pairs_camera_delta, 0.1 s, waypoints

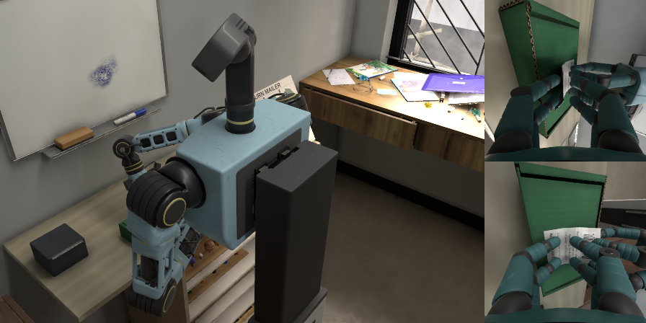R -296 153 1484, 32 91 27, 69 -3 -72, 12, tips 19 -14 131, 19 14 131, -19 14 131, -19 -14 131. L -255 167 1449, -65 15 75, -41 -89 -18, 14, tips 19 15 131, 19 -15 131, -19 -16 132, -19 15 131. Base. Camera 1865, 0 -84 -55

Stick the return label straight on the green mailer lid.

R: position x=+0 y=+5 z=+4 rotation rx=-0.1 ry=+0.0 rz=+0.0 grip=+13 thumb thumb_x=-1 thumb_y=-12 thumb_z=+3 index index_x=+0 index_y=+0 index_z=-1 middle middle_x=+0 middle_y=+0 middle_z=+0 ring ring_x=+0 ring_y=-14 ring_z=+3 | L: position x=+18 y=+4 z=-14 rotation rx=-0.2 ry=+0.4 rz=+0.2 grip=-1 thumb thumb_x=+0 thumb_y=+0 thumb_z=+0 index index_x=+0 index_y=+0 index_z=+0 middle middle_x=+0 middle_y=+1 middle_z=-1 ring ring_x=+0 ring_y=+0 ring_z=+0 | base forward=+0 left=+0 turn_left=+0.0
